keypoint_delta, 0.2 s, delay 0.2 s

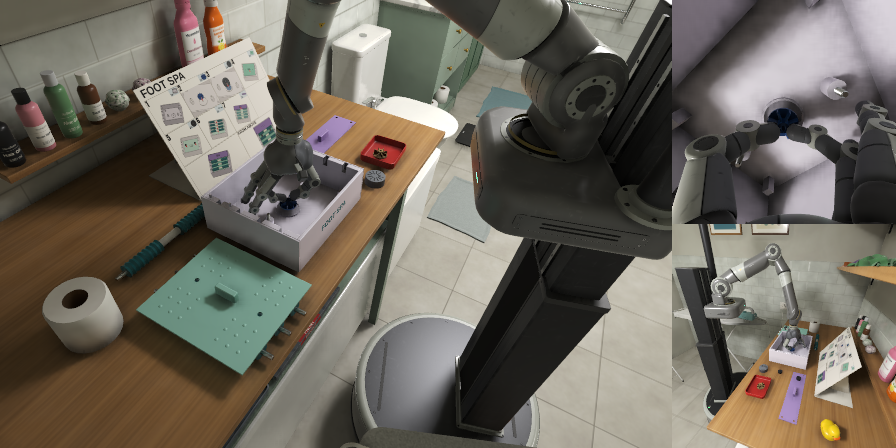R -81 682 792, -4 100 -2, -94 -4 -35, 7, tips 0 -17 158, 30 100 175, 0 13 160, -30 100 175. Base. Camera 731, 4 69 72, 100 -6 0

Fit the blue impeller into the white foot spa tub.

R499514499494499499508500504t500504499i500498501m500493496r500498500 B500500500
